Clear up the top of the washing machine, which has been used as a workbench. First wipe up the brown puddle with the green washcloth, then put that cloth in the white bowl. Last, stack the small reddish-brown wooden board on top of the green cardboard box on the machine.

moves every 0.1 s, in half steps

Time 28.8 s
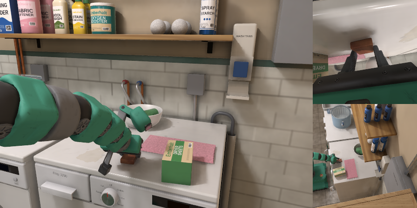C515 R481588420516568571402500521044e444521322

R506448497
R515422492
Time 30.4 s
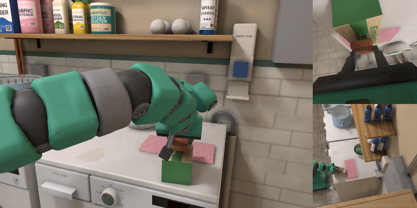C515 R519568402516568571402500521044e461522317

hold
hold
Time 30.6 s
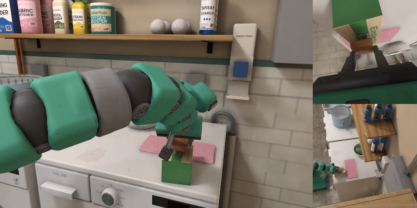C515 R519568401516568571402500521044e461522316

R500498500
hold
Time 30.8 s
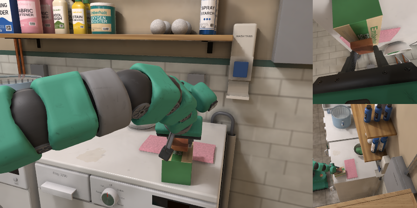C515 R519568402516568571402500521044e461522317

R501500501
hold
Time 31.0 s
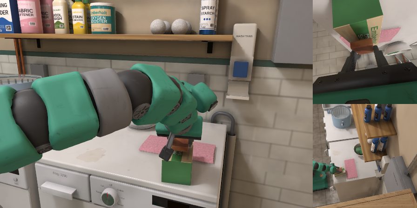C515 R519568402516568571402500521044e461523317

R500498500
hold
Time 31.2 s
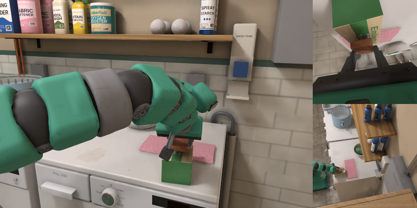C515 R519568402516568571402500521044e461523317

hold
R500500500
